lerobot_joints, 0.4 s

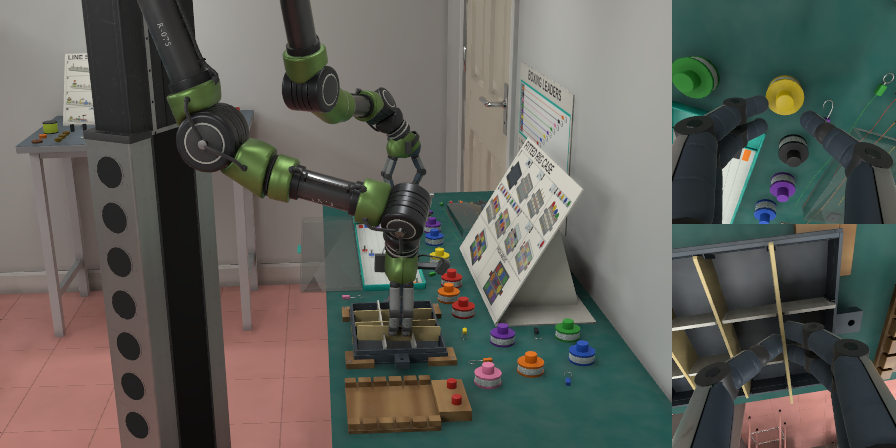R joints -19 11 65 34 -86 74, 457 -43 45, 1 -10 -99, 49 -87 9, 0, tips 0 -8 144, 12 6 147, -12 7 146. L joints 91 8 72 34 -55 121, 127 689 67, 0 0 -100, 70 71 0, 28, tips 0 23 146, 12 -22 147, -12 -22 147. Torso joints 814. Base. Camera 1071 -1347 721, -47 83 -32, 87 48 -3
{"right_j1.pos": -18.7, "right_j2.pos": 10.9, "right_j3.pos": 64.9, "right_j4.pos": 33.6, "right_j5.pos": -85.9, "right_j6.pos": 74.5, "right_grip.pos": 0, "right_thumb_x.pos": 0.0, "right_thumb_y.pos": -7.7, "right_thumb_z.pos": 144.4, "right_index_x.pos": 11.5, "right_index_y.pos": 6.5, "right_index_z.pos": 146.5, "right_middle_x.pos": -11.5, "right_middle_y.pos": 7.1, "right_middle_z.pos": 145.9, "left_j1.pos": 90.6, "left_j2.pos": 7.6, "left_j3.pos": 72.0, "left_j4.pos": 34.3, "left_j5.pos": -54.5, "left_j6.pos": 120.6, "left_grip.pos": 23, "left_thumb_x.pos": 0.0, "left_thumb_y.pos": 23.4, "left_thumb_z.pos": 145.7, "left_index_x.pos": 11.5, "left_index_y.pos": -22.2, "left_index_z.pos": 146.9, "left_middle_x.pos": -11.5, "left_middle_y.pos": -22.0, "left_middle_z.pos": 146.9, "t1.pos": 814.2, "forward.pos": 0.0, "left.pos": 0.0, "turn_left.pos": 0.0}

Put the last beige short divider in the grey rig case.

{"right_j1.pos": -18.3, "right_j2.pos": 9.3, "right_j3.pos": 64.4, "right_j4.pos": 34.6, "right_j5.pos": -82.0, "right_j6.pos": 71.0, "right_grip.pos": 0, "right_thumb_x.pos": 0.0, "right_thumb_y.pos": 4.5, "right_thumb_z.pos": 138.4, "right_index_x.pos": 11.5, "right_index_y.pos": -6.3, "right_index_z.pos": 140.6, "right_middle_x.pos": -11.5, "right_middle_y.pos": -3.8, "right_middle_z.pos": 141.0, "left_j1.pos": 90.6, "left_j2.pos": 7.6, "left_j3.pos": 72.0, "left_j4.pos": 34.3, "left_j5.pos": -54.5, "left_j6.pos": 120.6, "left_grip.pos": 22, "left_thumb_x.pos": 0.0, "left_thumb_y.pos": 23.4, "left_thumb_z.pos": 146.0, "left_index_x.pos": 11.5, "left_index_y.pos": -22.3, "left_index_z.pos": 146.8, "left_middle_x.pos": -11.5, "left_middle_y.pos": -22.4, "left_middle_z.pos": 146.8, "t1.pos": 814.2, "forward.pos": 0.0, "left.pos": 0.0, "turn_left.pos": 0.0}
